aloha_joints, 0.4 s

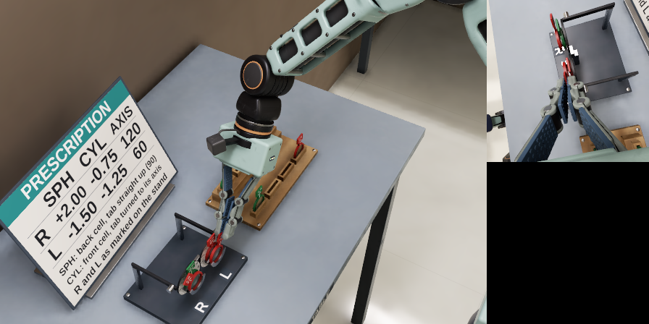R joints 14 41 20 102 27 41 -109, 533 146 120, 1 51 -86, 100 -2 0, 2. Torso joints 442. Base. Camera 139 723 1044, 35 -58 -74, -86 -51 -2
[0.253, 0.718, 0.346, 1.777, 0.473, 0.720, -1.908, 0.01, 0.442, 0.000, 0.000, 0.000]

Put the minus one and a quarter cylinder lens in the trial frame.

[0.250, 0.713, 0.345, 1.783, 0.471, 0.712, -1.906, 0.12, 0.441, 0.000, 0.000, 0.000]
